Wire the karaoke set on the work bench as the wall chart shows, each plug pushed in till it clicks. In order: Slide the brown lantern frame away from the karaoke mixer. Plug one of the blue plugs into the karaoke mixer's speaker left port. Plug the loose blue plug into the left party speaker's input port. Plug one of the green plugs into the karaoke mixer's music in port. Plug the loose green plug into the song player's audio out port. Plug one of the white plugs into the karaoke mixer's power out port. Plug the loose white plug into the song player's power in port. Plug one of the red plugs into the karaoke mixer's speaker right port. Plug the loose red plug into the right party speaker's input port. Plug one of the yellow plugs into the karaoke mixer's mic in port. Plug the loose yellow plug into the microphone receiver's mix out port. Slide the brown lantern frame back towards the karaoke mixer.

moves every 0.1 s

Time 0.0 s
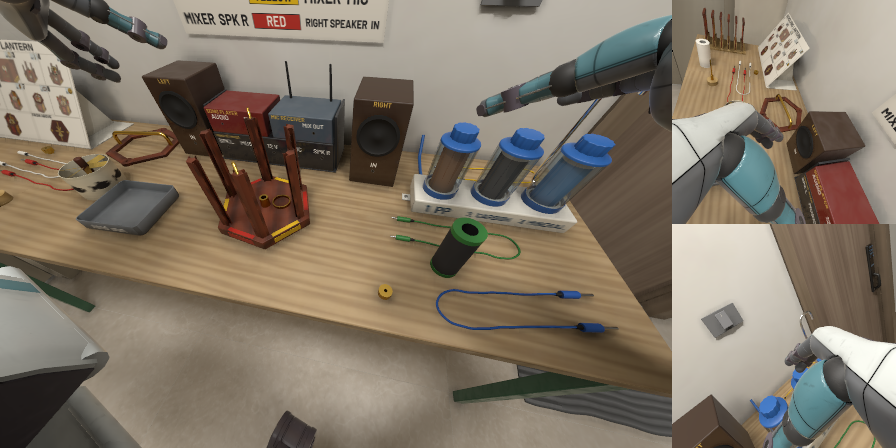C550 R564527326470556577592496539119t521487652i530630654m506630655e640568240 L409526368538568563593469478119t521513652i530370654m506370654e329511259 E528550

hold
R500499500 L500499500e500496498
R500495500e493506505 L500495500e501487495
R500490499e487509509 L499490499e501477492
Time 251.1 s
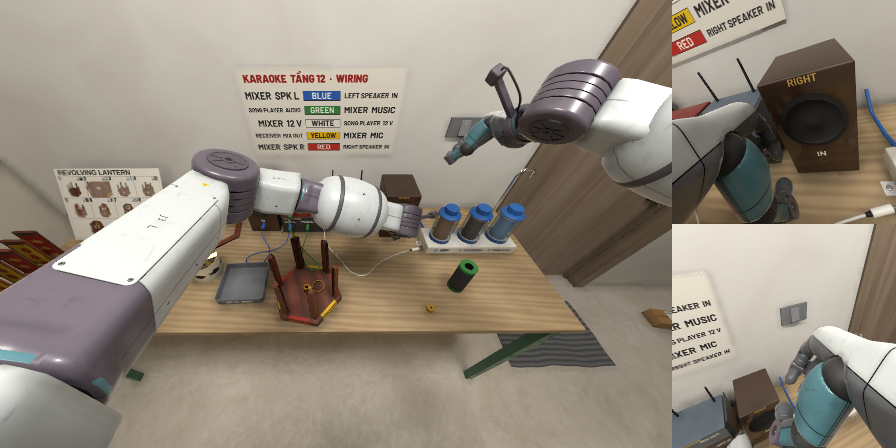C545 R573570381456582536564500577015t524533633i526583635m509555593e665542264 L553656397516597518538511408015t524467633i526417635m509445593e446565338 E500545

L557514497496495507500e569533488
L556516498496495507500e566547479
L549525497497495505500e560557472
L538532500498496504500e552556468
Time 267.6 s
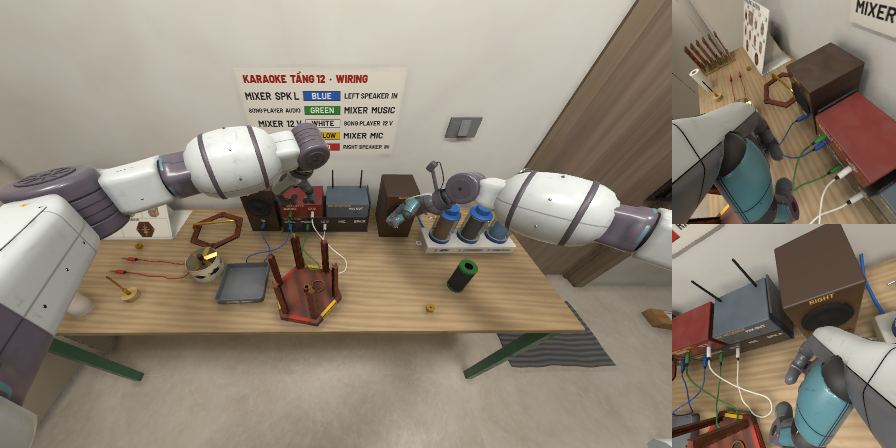C545 R543630381421556476518559579015t524533633i526583635m509555593e653564285 L469618392525595518596477487015t524467633i526417635m509446593e387563322 E500545

R499453505512509489500 L490465498511516500500e471481484
R500455504511510489500 L490466497511517500500e470483482
R500455503511510489500 L489466495511517500500e469484481
R499455503511510489500 L489466495511516500500e469485479
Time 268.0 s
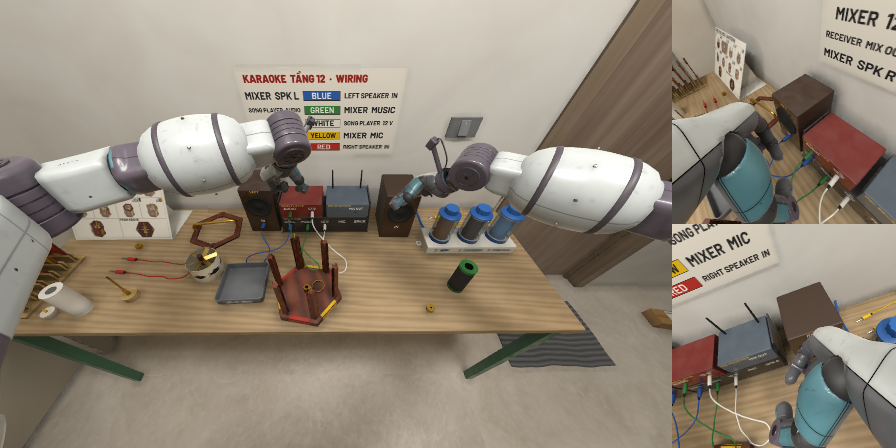C545 R543611383429570497536541584015t524533633i526583635m509555593e656554282 L465604391530592526591481462015t524467633i526417635m509446593e375556315 E500545

R498455504512509489500 L489466496511516500500e470486477
R498454505512509489500 L489466498511516500500e470487475
R498457504511509488500 L489468497511516499500e471494473
R498457504511510488500 L489468497511516499500e471498471
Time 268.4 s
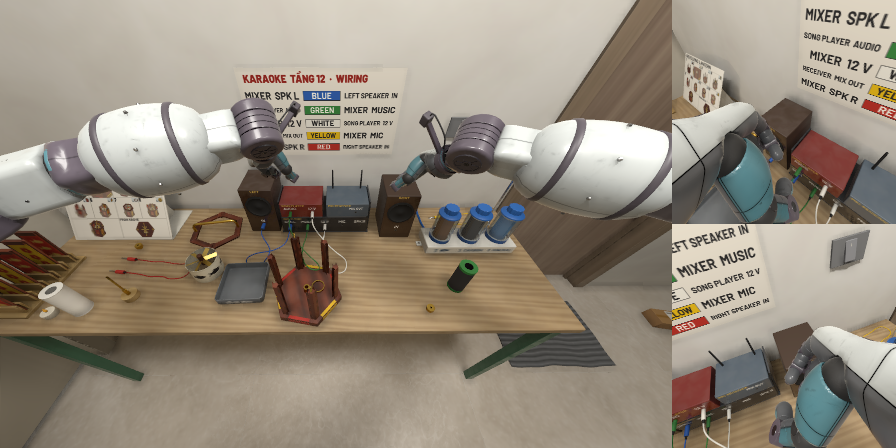C545 R543594386441579518552520583015t524533633i526583635m509555593e655548284 L462590389536587533580489440015t524467633i526417635m509446593e364551306 E500545

R498457504511510489500 L489467497511516500500
R498461504510509490500 L489470497510516500500
R498470503508507491500 L492476497508513499500
R499479503506505493500 L494482499506509499500
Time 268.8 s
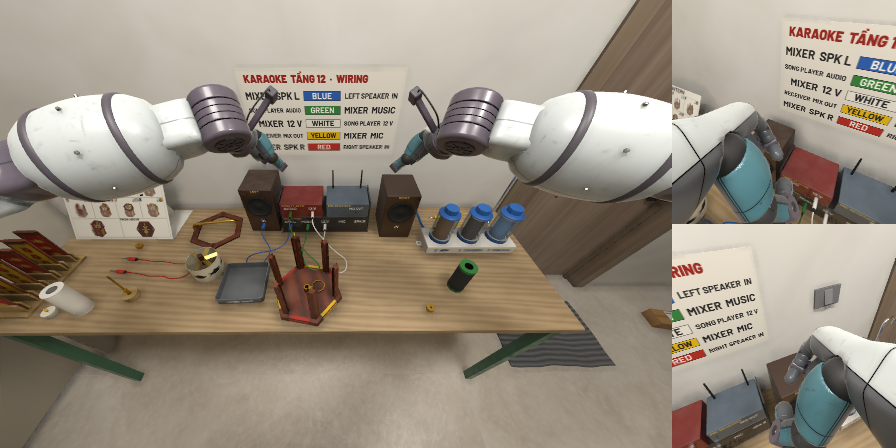C545 R543579388454582535563502578015t524533633i526583635m509555593e652544290 L458579389543583536566498425015t524467633i526417635m509446593e354550295 E500545

R500490502 L497491500
R500497501
hold
hold
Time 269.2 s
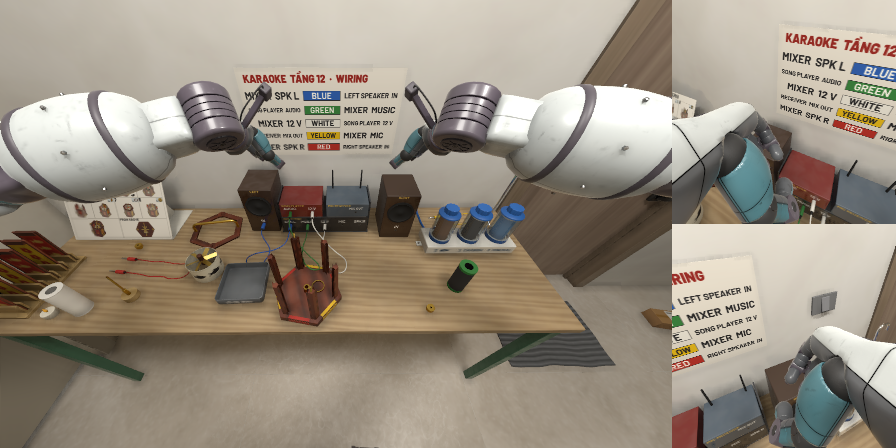C545 R543577388456582537564500577015t524533633i526583635m509555593e650543291 L458577388544582536564499423015t524467633i526417635m509446593e352549292 E500545

hold
R500500500 B500501501
B501504504
B502508509
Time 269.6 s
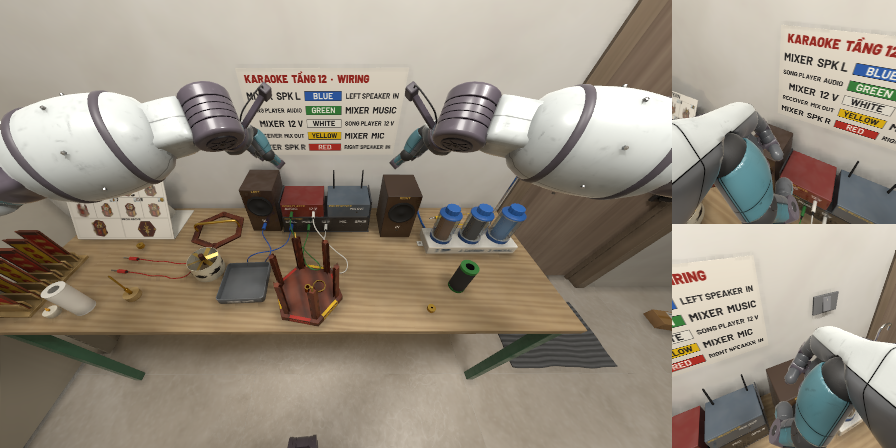C545 R543577388456582537564500577015t524533633i526583635m509555593e651543291 L458577388544582536564499424015t524467633i526417635m509446593e352549293 E500545

B504513514
B505518518
B506522523
B506526527
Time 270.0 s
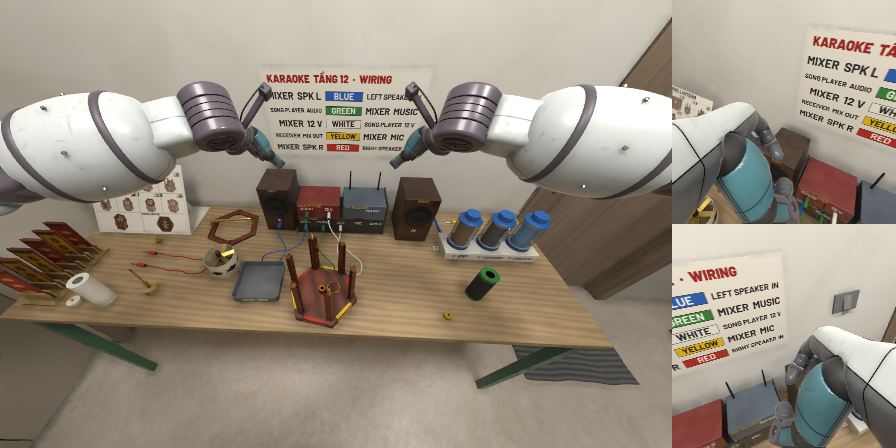C545 R543577388456582537564500577015t524533633i526583635m509555593e652543289 L458577388544582536565499424015t524467633i526417635m509446593e354549294 E500545

B507530531
B507533533
B508535536
B509537539
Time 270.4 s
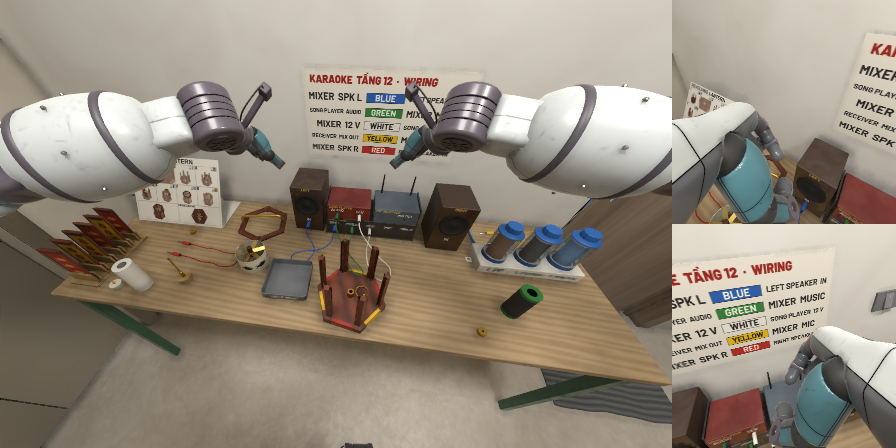C545 R543577388456582537564500577015t524533633i526583635m509555593e653543288 L458577388544582536565499424015t524467633i526417635m509446593e355549294 E500545

B509539542
B509541543
B509542543
B510542543
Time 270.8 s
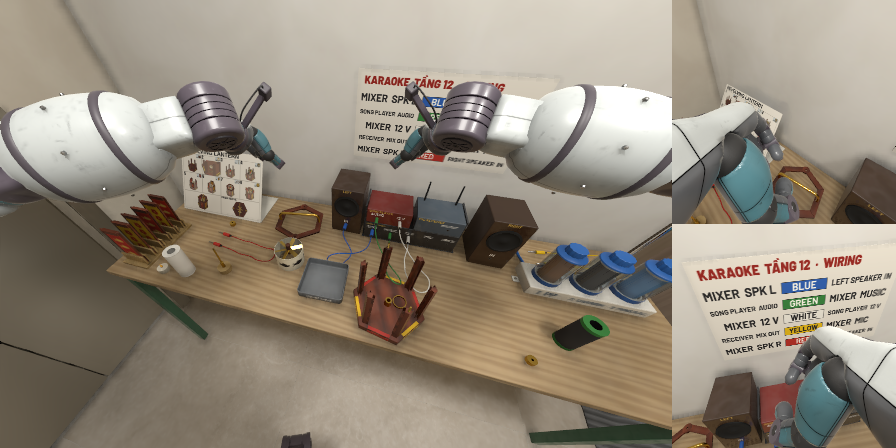C545 R543577388456582536564500577015t524533633i526583635m509555593e654543288 L458577388544582536564499424015t524467633i526417635m509446593e355549294 E500545

B509541542
B509540541
B509538540
B509536538
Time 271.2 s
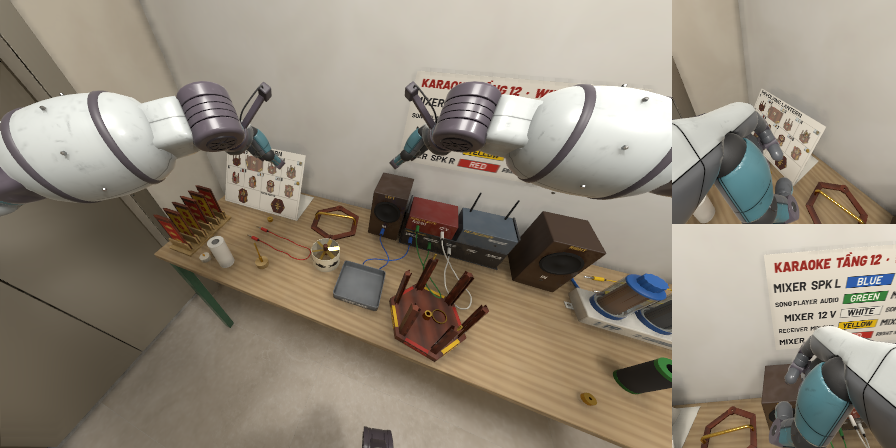C545 R543577388456582536564500577015t524533633i526583635m509555593e654543288 L458577388544582536564499424015t524467633i526417635m509446593e355549294 E500545

B508534536
B507531532
B506528529
B506524525
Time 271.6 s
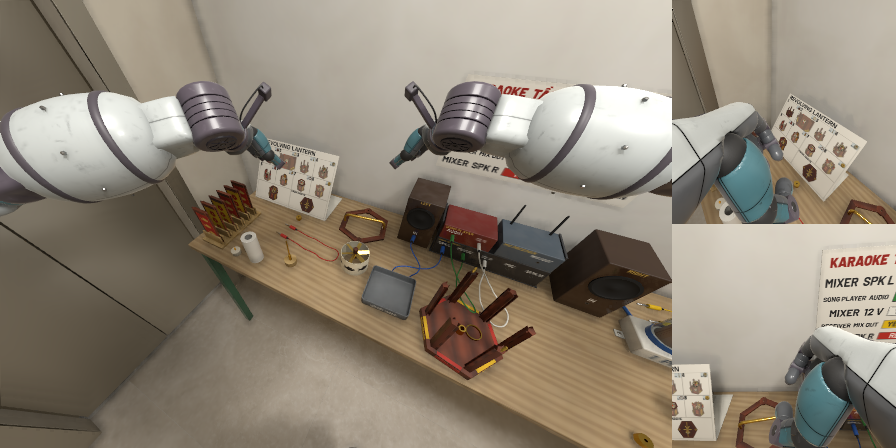C545 R543577388456582536564500577015t524533633i526583635m509555593e653543289 L458577388544582536564499424015t524467633i526417635m509446593e355549293 E500545

B505520521
B504515516
B503511511
B502506506
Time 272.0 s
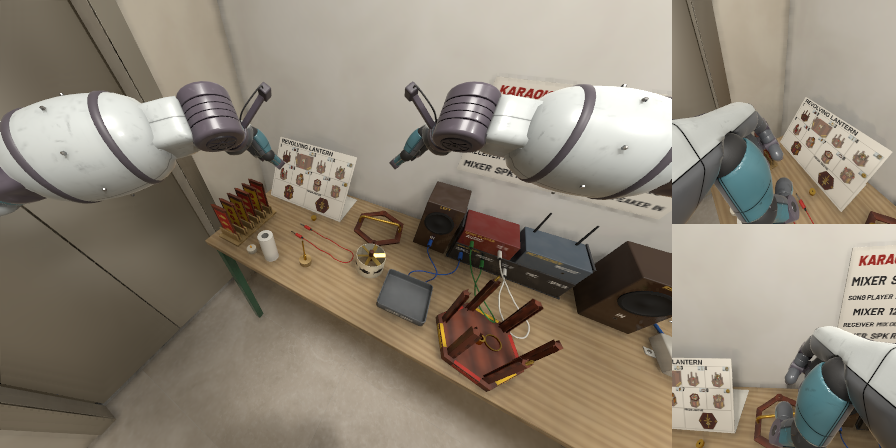C545 R543577388456582537564500577015t524533633i526583635m509555593e652543291 L458577388544582536564499424015t524467633i526417635m509446593e353549292 E500545

hold
hold
hold
hold
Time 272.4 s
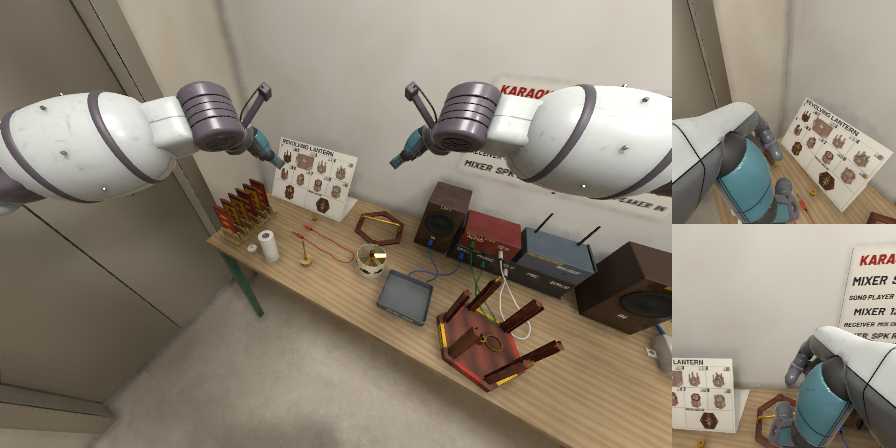C545 R543577388456582537564500577015t524533633i526583635m509555593e650543291 L458577388544582536564499424015t524467633i526417635m509446593e352549293 E500545

hold
hold
R492509502499500499500 L488498497
R485519504498500497500 L476494493
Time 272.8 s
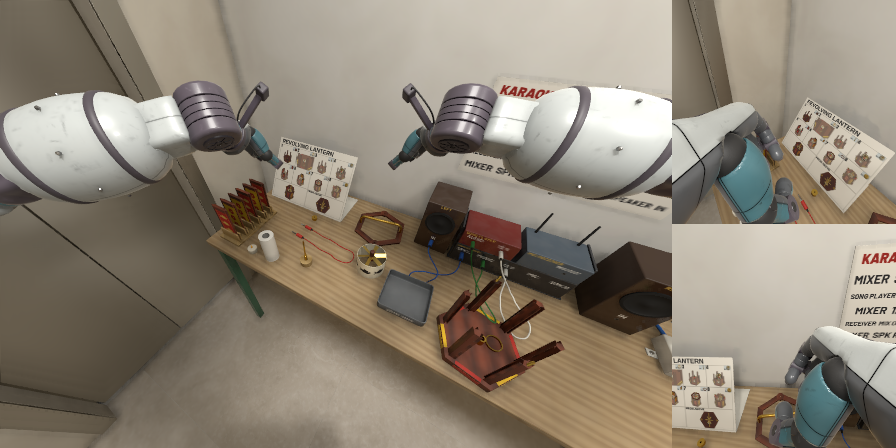C545 R542580389457583536564500577015t524533633i526583635m509555593e650543292 L455577388544582536565499424015t524467633i526417635m509446593e351549291 E500545

R474531506497500496500 L460491488
R466536507496499495500e472509533 L451490486e471492454
R462543508495499494500e467511536 L446489485501500500500e471491449
R463543509495500493500e463512536 L448488486e474492450
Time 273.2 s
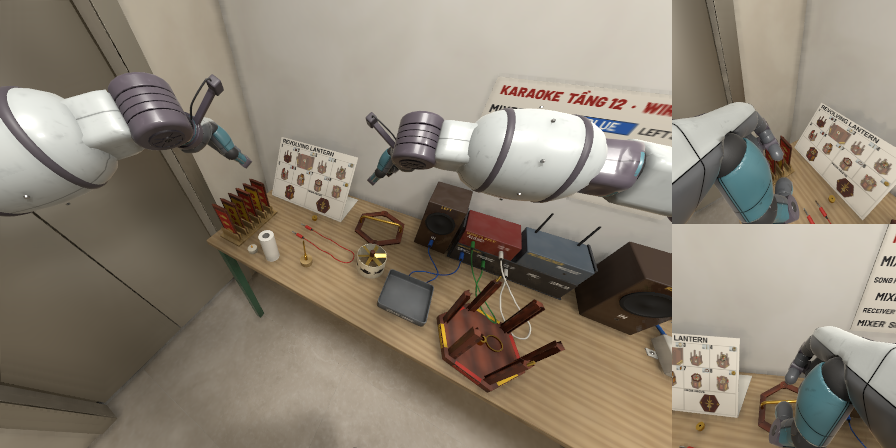C545 R529595392462588530563500578015t524533633i526583635m509555593e640547304 L436573382543582537565500424015t524467633i526417635m509446593e341547275 E500545

R464545508495500493500e461515535 L459490488e481495458
R464544509495500494500e460515533 L471493491e487496470
R464544509496499494500e459516531 L485497496
R464544509495499494500e458517529
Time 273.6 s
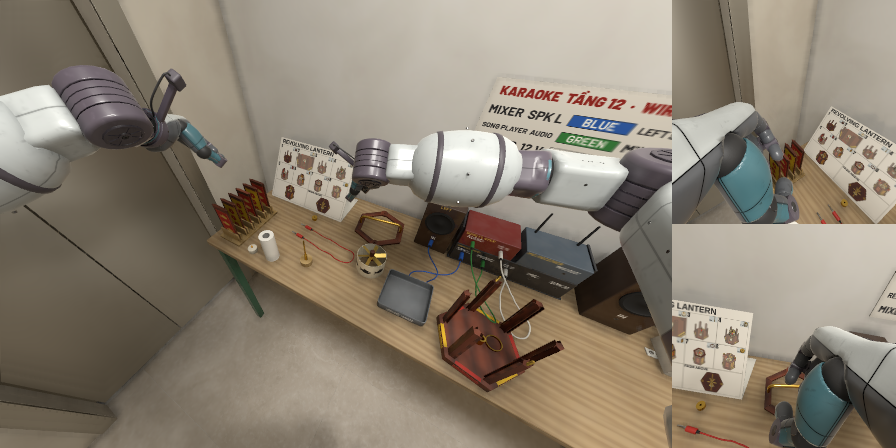C545 R515613395470592524562500578015t524533633i526583635m509555593e624553318 L426570379543582537565500424015t524467633i526417635m509446593e335545262 E500545

R464543509495500494500e456517527
R463543510496500494500e454517525
R463545508496500494500e453519522
R463543508496499494500e452519519 L500500499
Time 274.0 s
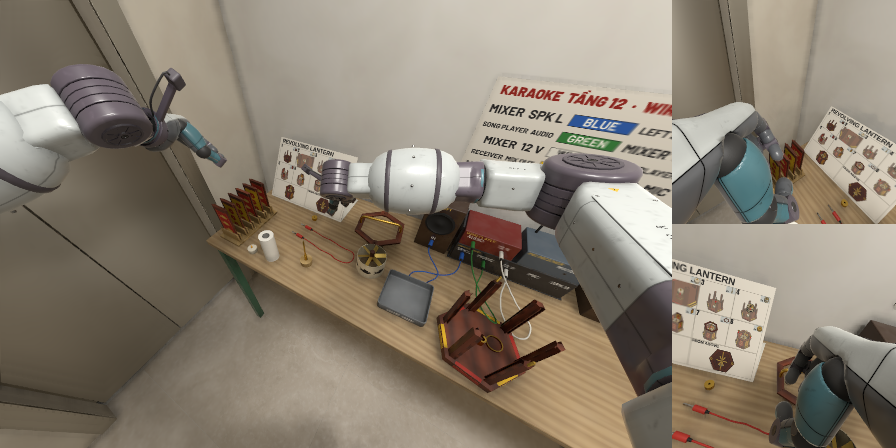C545 R500631398478596517562500578015t524533633i526583635m509555593e605560328 L426570379543582537565500424015t524467633i526417635m509446593e335545262 E500545

R464543509496499494500e451519517
R464544509496499494500e449520515 L500500500500500499500
R464545508495500494500e448522513
R464544509496500494500e447521509
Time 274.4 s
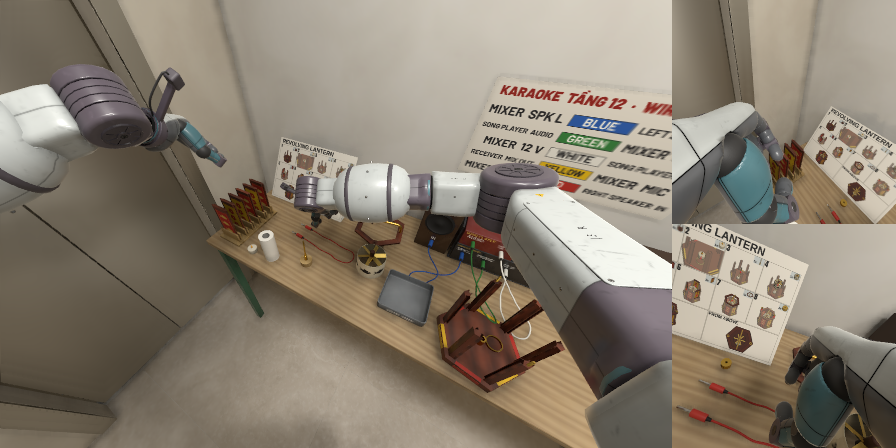C545 R486649401486599510562501579015t524533633i526583635m509555593e585568334 L426570379544582537565500424015t524467633i526417635m509446593e335545261 E500545

R466543510497499495500e450521506
R469544510498499496500e453522502
R474544511498500498500e458524499
R479542511499500499500e463523497
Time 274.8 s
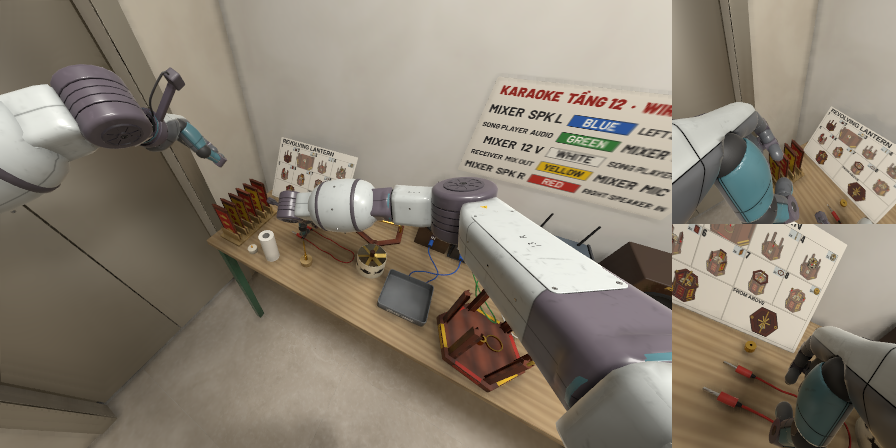C545 R474666405491599506561501579015t524533633i526583635m509555593e565577335 L426570379544582537565500424015t524467633i526417635m509446593e335545262 E500545

R485535510e472519496
R489527507e480515497
R495514505
hold
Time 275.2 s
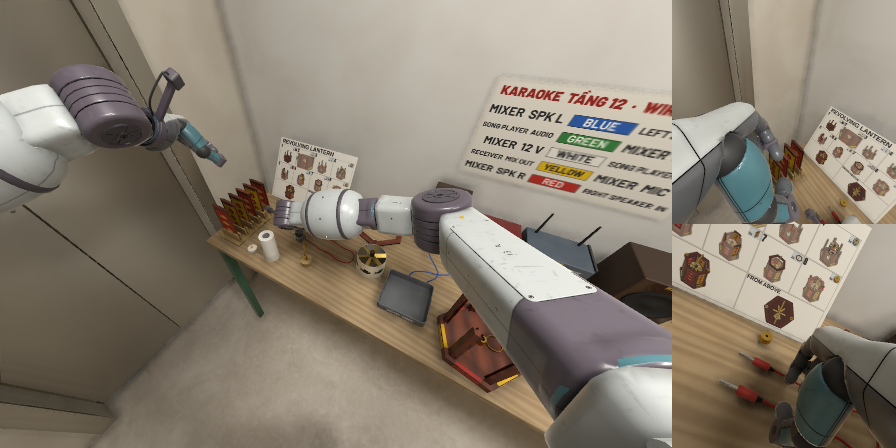C545 R470676408492600506561501579015t524533633i526583635m509555593e556583334 L426570379544582537565500424015t524467633i526417635m509446593e335545261 E500545

R501499501501500500500
hold
hold
hold
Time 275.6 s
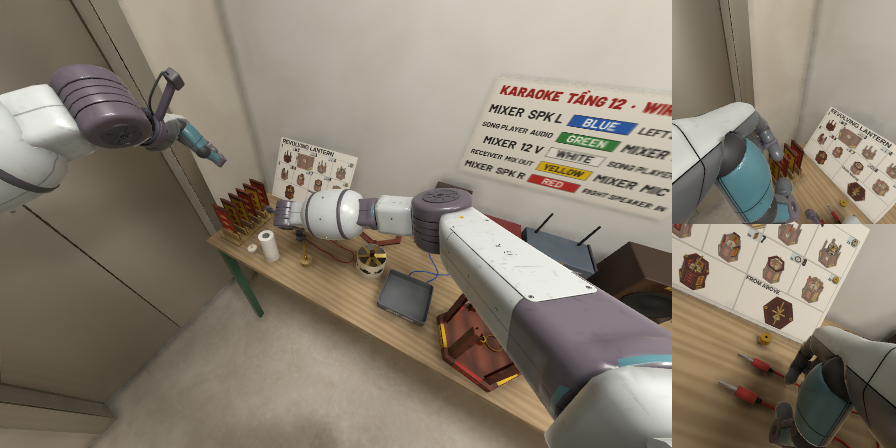C545 R470676408492599506561500579015t524533633i526583635m509555593e556583334 L426570379544582537565500424015t524467633i526417635m509446593e335545262 E500545

R491505505500499500500
R483511511500498500500
R478519513500497500500
R481522512501498500500
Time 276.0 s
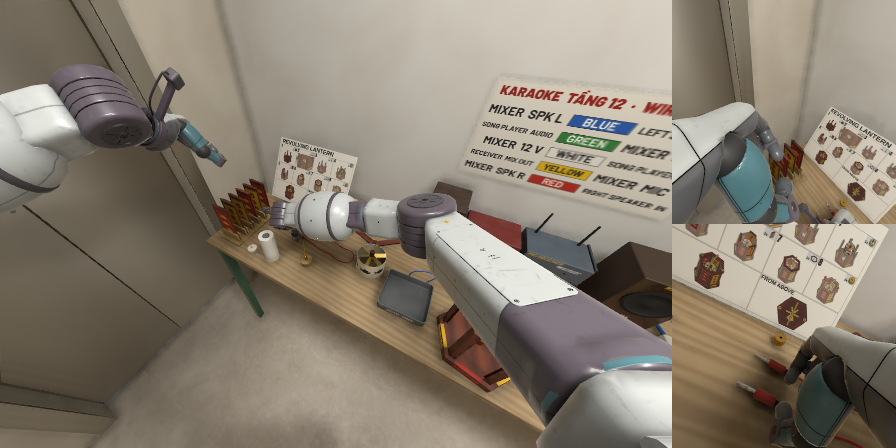C545 R464681412492600505559500581015t524533633i526583635m509555593e549586333 L426570379544582537565500424015t524467633i526417635m509446593e335545262 E500545

R488522507
R495517503
R500510501501499501500
R501504500e499499500
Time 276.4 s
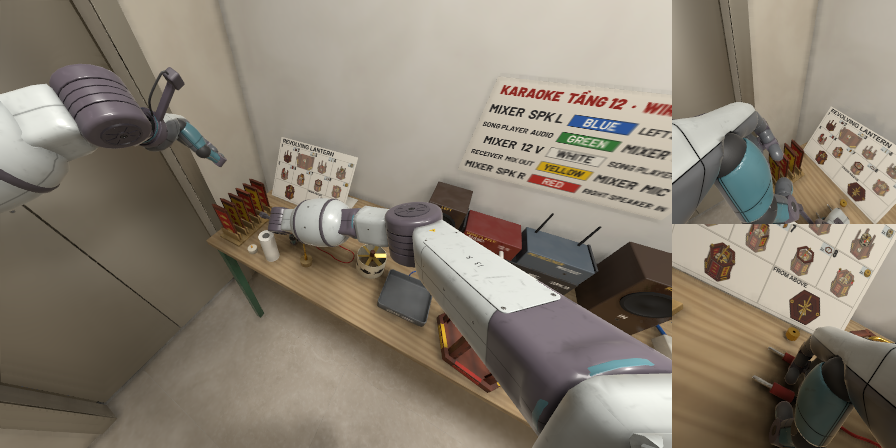C545 R462686413491599506558500582015t524534633i526583635m509555593e543590331 L426570379544582537565500424015t524467633i526417635m509446593e335545262 E500545

Re500497501
hold
hold
Ri500500501
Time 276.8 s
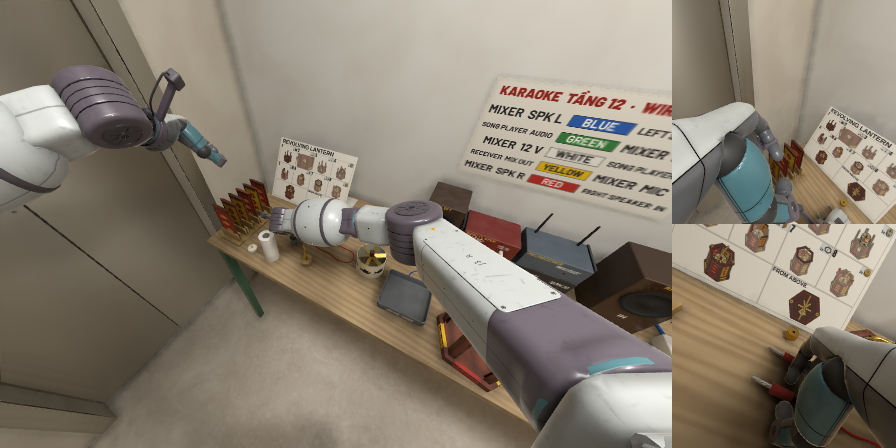C545 R462687413491599506558500582015t524534633i526583635m509555593e543589331 L426570379544582537565500424015t524467633i526417635m509446593e335545262 E500545

Rt500501501i500499501
Rt500504500i500496500
R500500501i500495500 L500500500
Ri500495500
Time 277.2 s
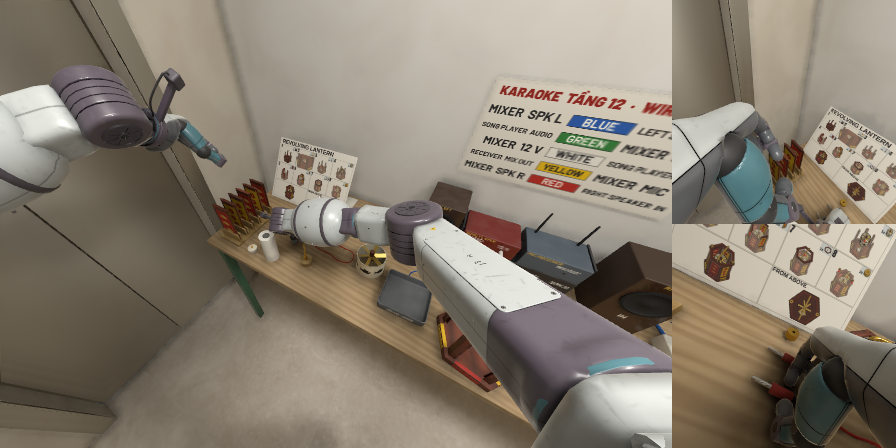C545 R462687413491599506558500582009t524537633i526579635m509555593e543589331 L426570379544582537565500424015t524467633i526417635m509446593e335545262 E500545

Rt500502500i500496500
Ri500496500
Rt500502500i500495500
Rt500503500
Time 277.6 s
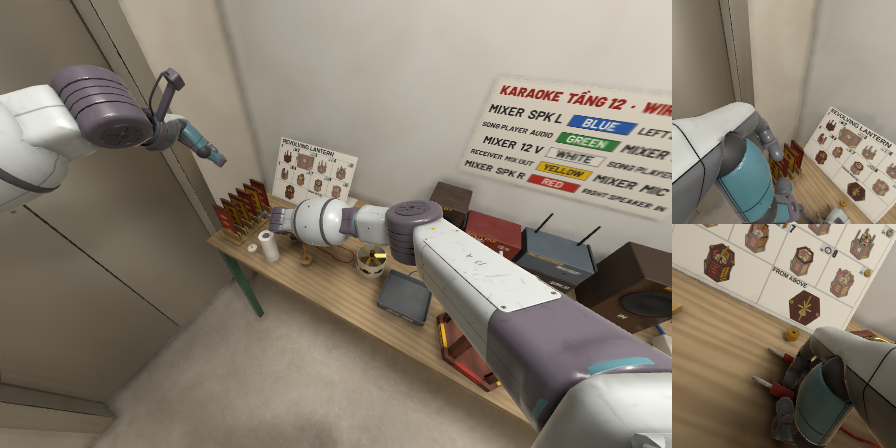C545 R462687413491599506558500582005t524539633i527574635m509555593e543589331 L426570379544582537565500424015t524467633i526417635m509446593e335545262 E500545

Rt500504500i500495500
Rt500501500i500495500
Rt501504498i501496498m500500499
Rt502510495i502491494m500499496
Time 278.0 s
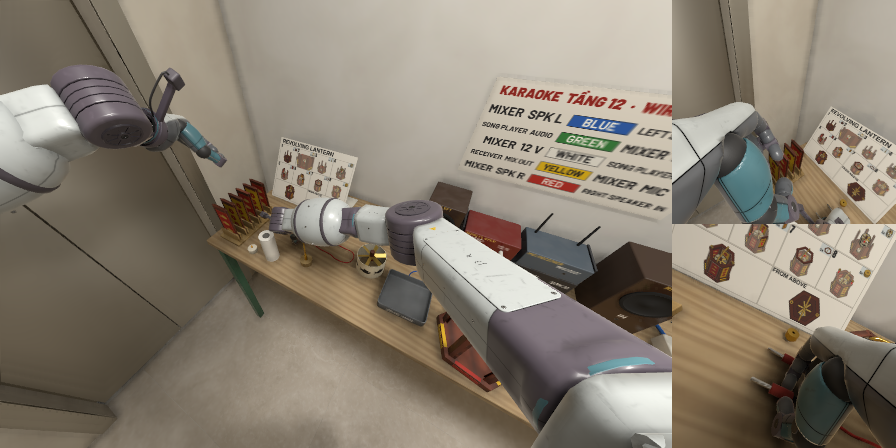C545 R462686413491599506558500582002t524541633i527571635m509555592e543589331 L426570379544582537565500424015t524467633i526417635m509446593e335545262 E500545

Rt502516492i503487491
Rt502514493i502488493m500500496
R500493500t502515493i502487493m500500496 L494500500
R500482499m500500496 L483500500
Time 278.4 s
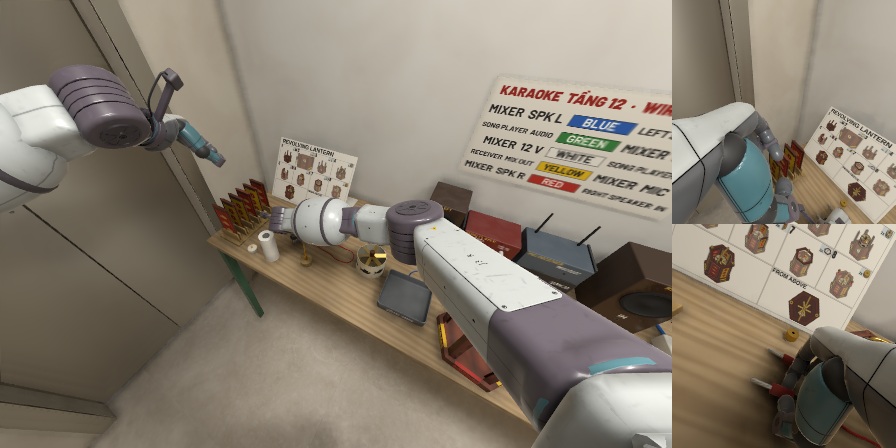C545 R462685413491599506558500582000t524542632i527570634m509554587e543589331 L424570379544582537565500424015t524467633i526417635m509446593e335545261 E500545

R499468499i503487494m500500496 L468500499
R498458497m500500496e511477510 L455500498
R497450496e512472511 L448500498
R497443495i500487493m500500496e513469511 L446500499
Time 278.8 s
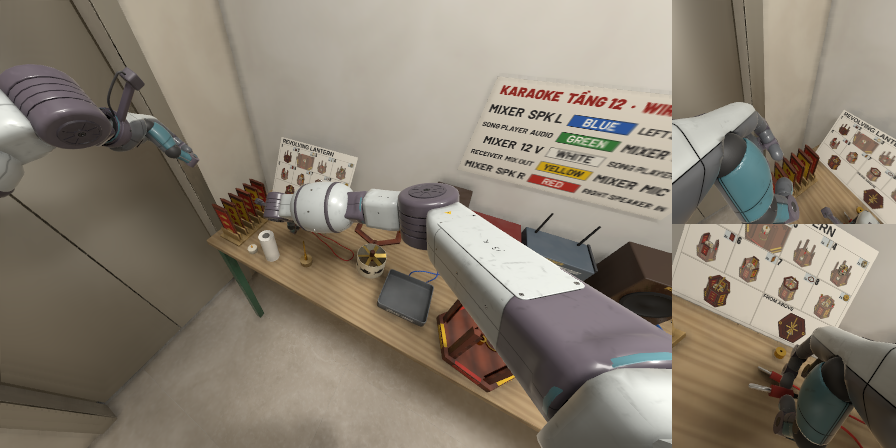C545 R461667412491599507558499581000t523543632i531570635m509554582e548581335 L407570379544582537565500424015t524467633i526417635m509446593e331544249 E500545

R497441494500500500500e514470509 L454500500
R499440496500500501500e515470509 L464501500
R502441498501501503500t504514494m500502498e518471507 L478500500
R505441500502501504500e521472506 L490500500500499501500
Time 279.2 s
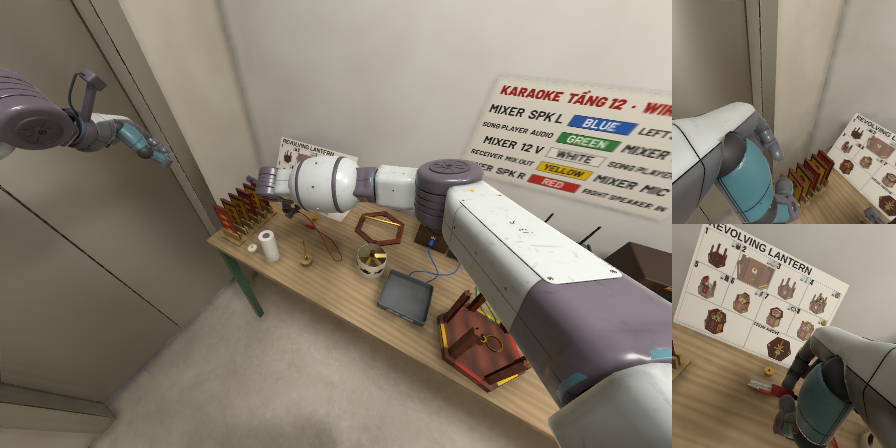C545 R461644411488599509559499581000t523543632i527570635m509556579e555569338 L394570379544582537565500424015t524467633i526417635m509446593e329543239 E500545

R508440502504501505500e524472504
R509440504504501506500e525473503
R509440504505501507500e525474501
R509441504505501507500e524476500
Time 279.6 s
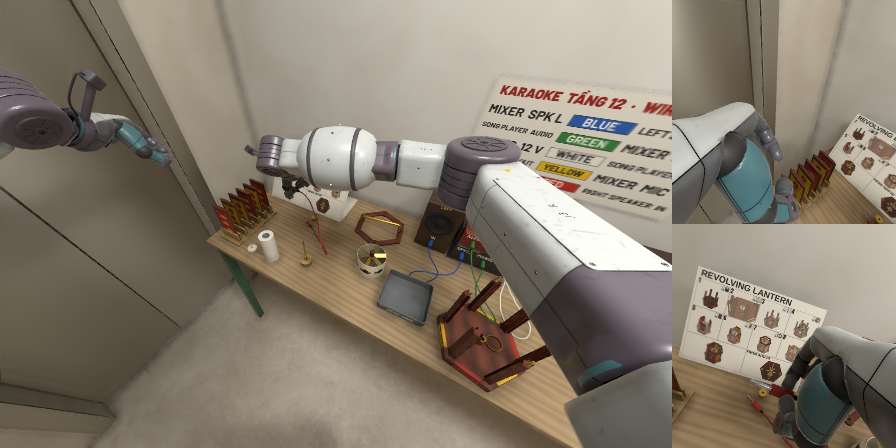C545 R464619412480596517560499580000t523542632i527570635m509556578e565558339 L393570379543582537565500424015t524467633i526417635m509446593e329543239 E500545

R509441504505501507500e523476500
R509442504504501507500e521477499
R509442504505501507500e520477498
R509439504505501507500e519476497
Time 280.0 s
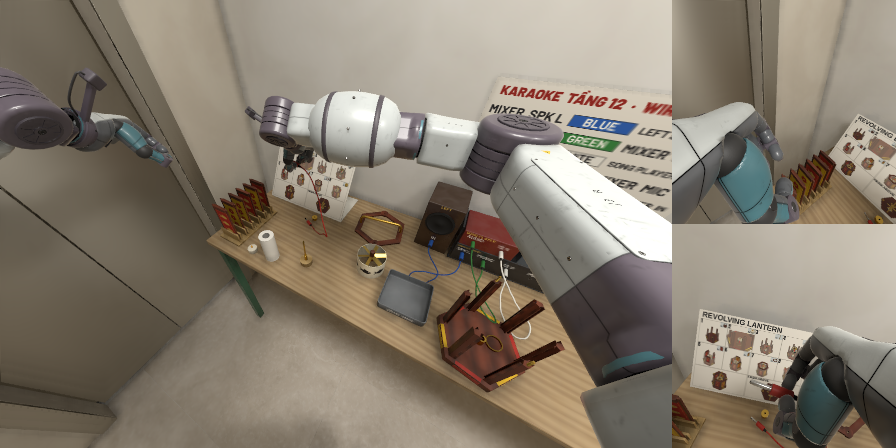C545 R467595414471593524561499579000t523543632i527570635m509556578e574549339 L393570379543582537565500424015t524467633i526417635m509446593e329543239 E500545

R509441504505501507500e517478497
R509442504505502507500e516479497
R509442504505502507500e515478497
R509442504505501507500e514479496
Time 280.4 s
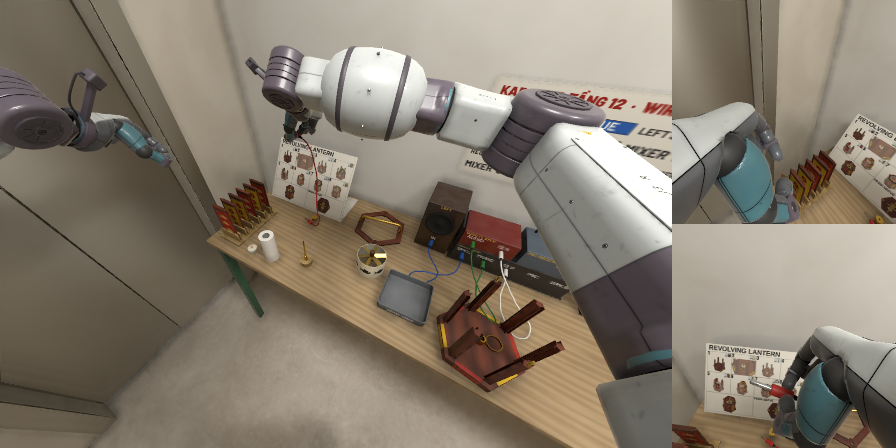C545 R471571416462587531563500578000t523543632i527570635m509556578e581539337 L393570379543582537565500424015t524467633i526417635m509446593e329543239 E500545

R509443504505501506500e512479496
R507442503505501506500e508478496
R505445502503501504500e504477497
R503447502502500503500e500476497
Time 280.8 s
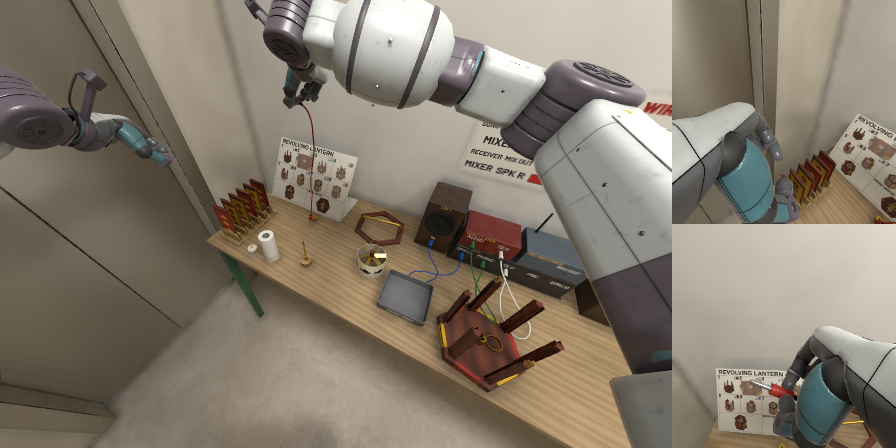C545 R473548417457583536564500577000t523543632i527570635m509556578e584531336 L393570379543582537565500424015t524467633i526417635m509446593e329543239 E500545

R502448500e498475497
R505449498501500501500e500475496
R513451494501500501500e507478494
R524454490502500502500e520482491
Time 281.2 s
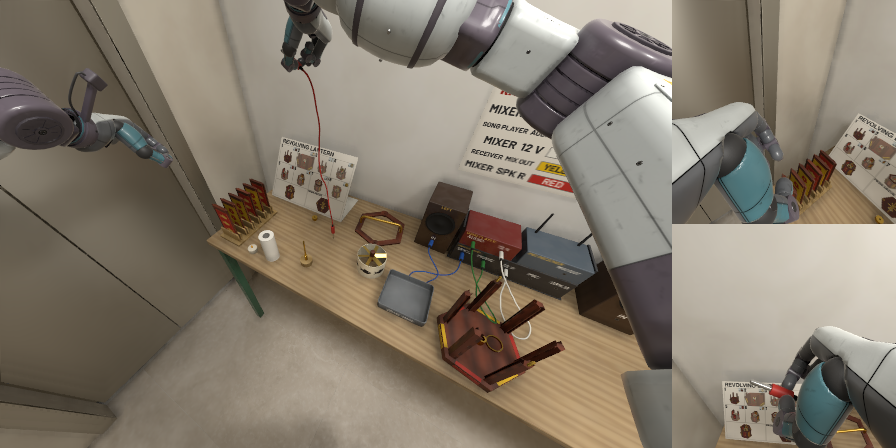C545 R477528416455581537564500577000t523543632i527570635m509556578e585521334 L393570379543582537565500424015t524467633i526417635m509446593e330543239 E500545

R534458485503500504500e532487487
R542464481504500505500e542493484
R547467479505500505500e546497481
R548468479504500505500e546499479
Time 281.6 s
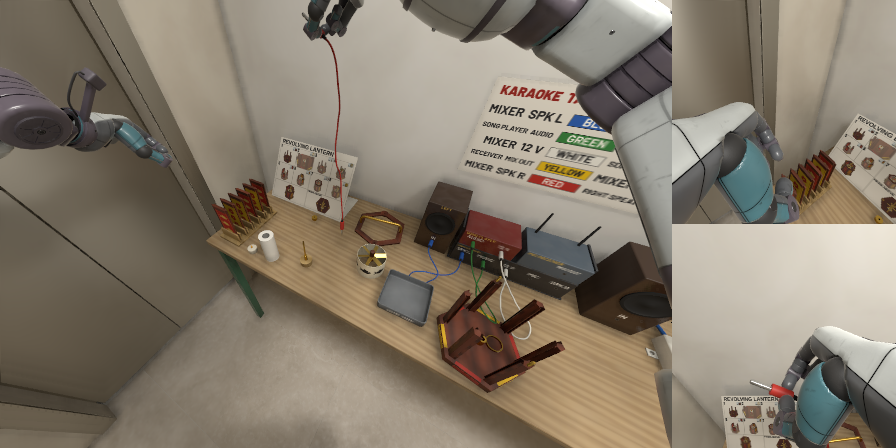C545 R493513409450576542564499577000t523543632i527570635m509556578e600517328 L393570379543582537565500424015t524467633i526417635m509446593e329543239 E500545

R547469479504500505500e545499477
R546468478504500505500t505515494e543499475
R546470478504500505500e542500474
R547468479504500506500e540500473
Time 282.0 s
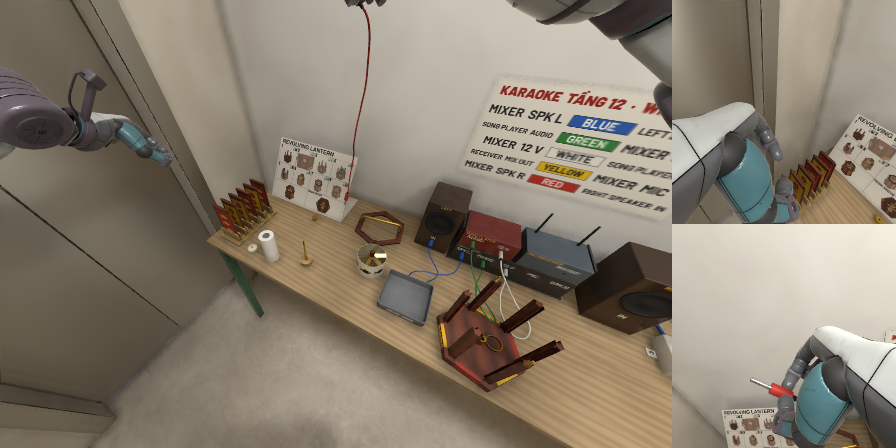C545 R512500400445569547564499577000t525543633i527570635m509556578e618517319 L393570379543582537565500424015t524467633i526417635m509446593e329543239 E500545

R547470479503499505500e538502473
R547469479504499505500e536502472
R546468479504500505500e535501470
R545470480504500505500e532502471
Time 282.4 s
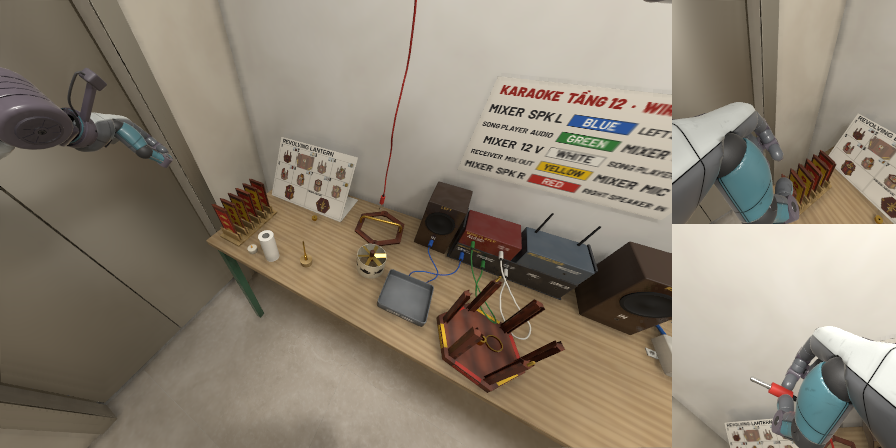C545 R530487392440562551564499577000t525543633i527570635m509556578e633518307 L393570379543582537565500424015t524467633i526417635m509446593e329543239 E500545

R539472481503500505500e526502474
R530480486502500503500e520502480
R518487492502500502500
R508496498
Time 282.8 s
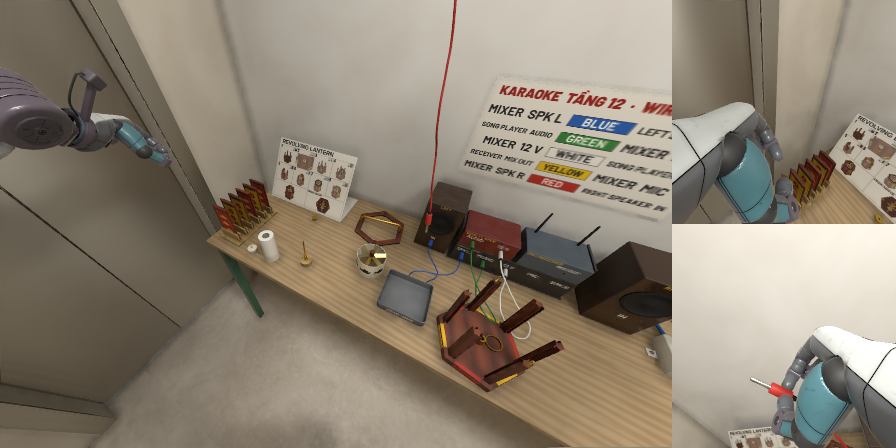C545 R541480387437557553564499577000t525543633i527570635m509556578e641518299 L393570379543582537565500424015t524467633i526417635m509446593e329543240 E500545

hold
hold
hold
hold
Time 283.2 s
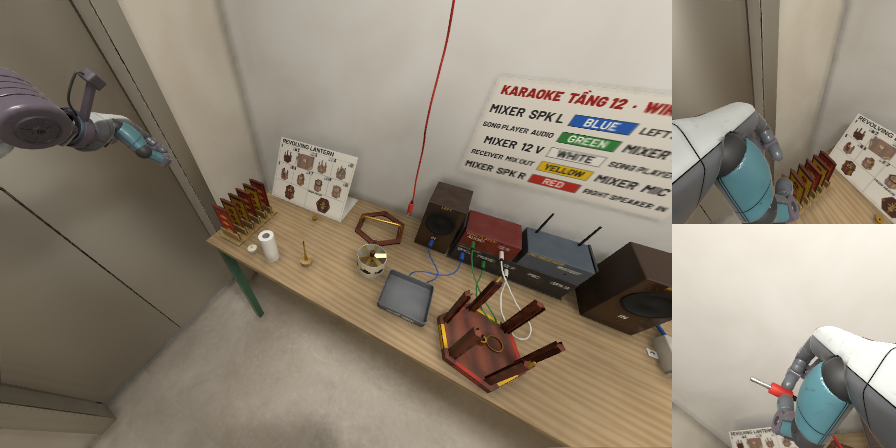C545 R541479387437557553564499577000t525543633i527570635m509556578e642519298 L393570378543582537565500424015t524467633i526417635m509446593e329543239 E500545

hold
L501500500
R500500500 L501500500
hold
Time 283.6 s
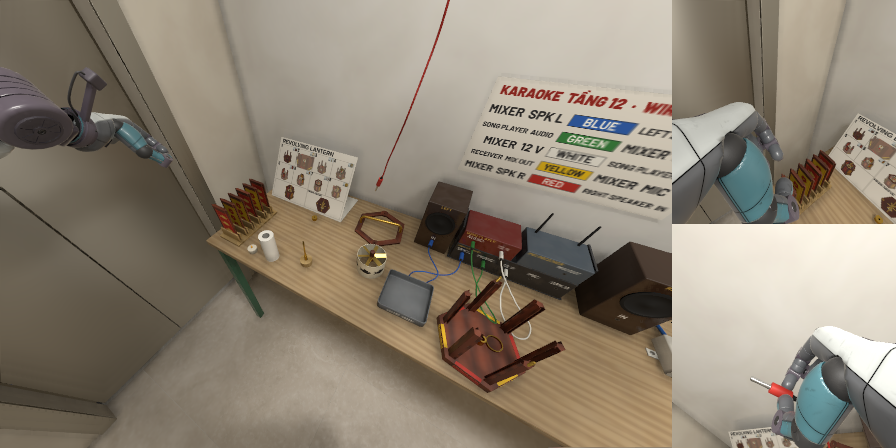C545 R541479387437557553564499577000t525543633i527570635m509556578e642519298 L394570378543582537565500424015t524467633i526417635m509446593e329543239 E500545

hold
hold
hold
hold
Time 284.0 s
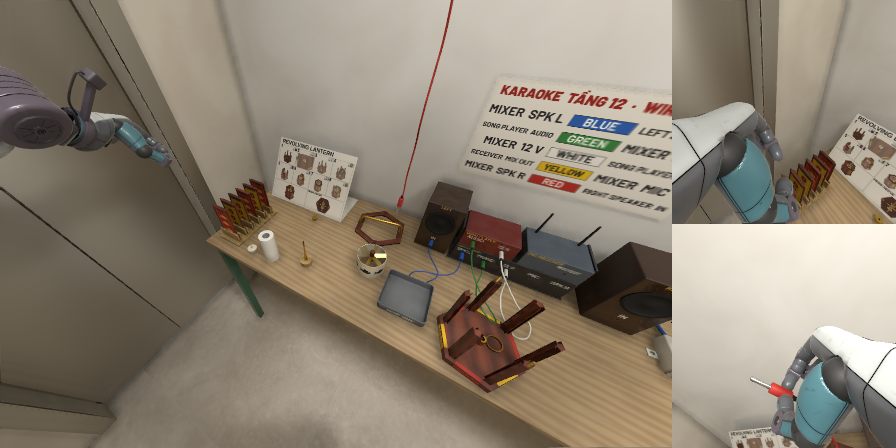C545 R541479387437557553564499577000t525543633i527570635m509556578e642519298 L394570378543582537565500424015t524467633i526417635m509446593e329543239 E500545

hold
hold
hold
hold
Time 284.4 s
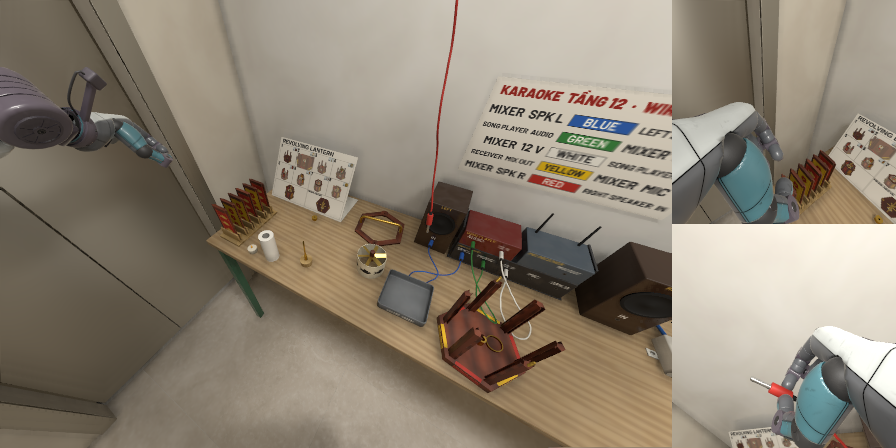C545 R541479387437557553564499577000t525543633i527570635m509556578e642519298 L394570378543582537565500424015t524467633i526417635m509446593e329543239 E500545

hold
hold
hold
hold
